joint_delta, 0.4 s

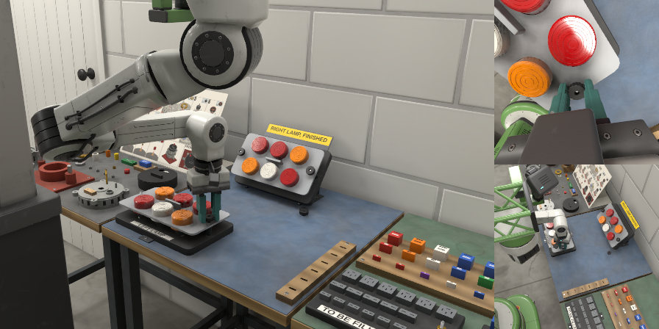R joints -116 64 111 118 -57 -85 -71, 536 228 73, 1 0 -100, 89 -46 1, 25. Torso joints 518. Base. Camera -261 -526 613, 73 59 -35, 63 -78 2

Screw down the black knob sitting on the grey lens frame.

R557593556496453597926495 B500500500
